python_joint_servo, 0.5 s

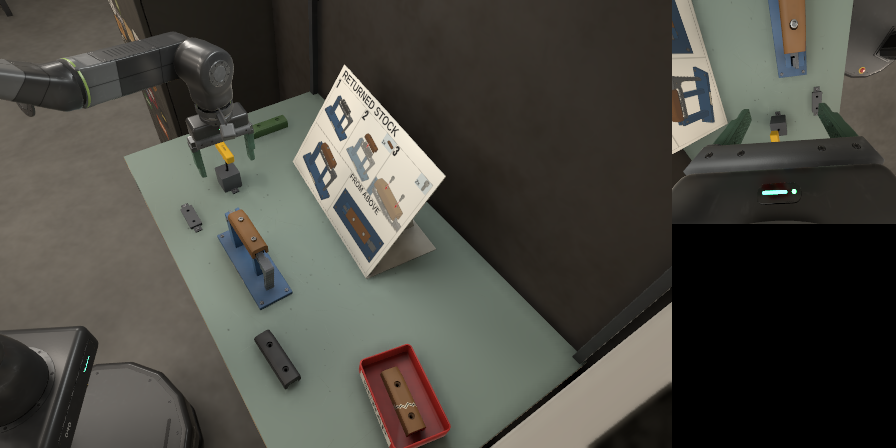R joints -49 37 65 0 79 113, 478 379 204, 0 -1 -100, -90 -44 0, 98. Torso joints 394. Base. Camera 640 -331 865, 7 62 -78, 100 -8 2
arm.servo_j([-0.853, 0.639, 1.131, -0.004, 1.376, 1.965])
arm.gripper.move(0.098)
torso.move(0.394)
base.move(0.000, 0.000, 0.000)

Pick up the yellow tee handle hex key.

arm.servo_j([-0.991, 0.775, 0.942, 0.002, 1.427, 1.064])
